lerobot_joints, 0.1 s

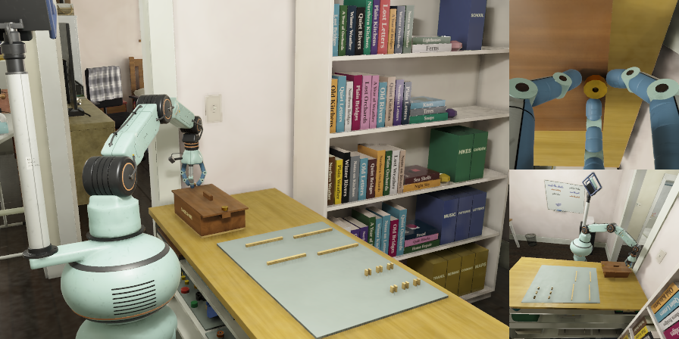R joints 39 58 53 4 64 -14, 515 -423 921, 0 0 -100, 89 -45 0, 30, tips 0 -23 146, 20 12 146, -20 11 146. Torso joints 304. Base. Camera -1493 242 1586, 87 -41 -28, -43 -90 -1
{"j1.pos": 38.9, "j2.pos": 58.4, "j3.pos": 52.9, "j4.pos": 4.2, "j5.pos": 64.3, "j6.pos": -13.8, "grip.pos": 21, "thumb_x.pos": 0.0, "thumb_y.pos": -23.3, "thumb_z.pos": 146.1, "index_x.pos": 19.9, "index_y.pos": 11.5, "index_z.pos": 146.3, "middle_x.pos": -19.9, "middle_y.pos": 11.3, "middle_z.pos": 146.5, "t1.pos": 303.8, "forward.pos": 0.0, "left.pos": 0.0, "turn_left.pos": 0.0}

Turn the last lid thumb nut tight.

{"j1.pos": 38.9, "j2.pos": 58.5, "j3.pos": 52.7, "j4.pos": 4.1, "j5.pos": 64.4, "j6.pos": -41.2, "grip.pos": 21, "thumb_x.pos": 0.0, "thumb_y.pos": -23.4, "thumb_z.pos": 146.1, "index_x.pos": 20.0, "index_y.pos": 11.7, "index_z.pos": 146.3, "middle_x.pos": -19.8, "middle_y.pos": 10.7, "middle_z.pos": 146.5, "t1.pos": 303.8, "forward.pos": -0.1, "left.pos": 0.0, "turn_left.pos": 0.0}
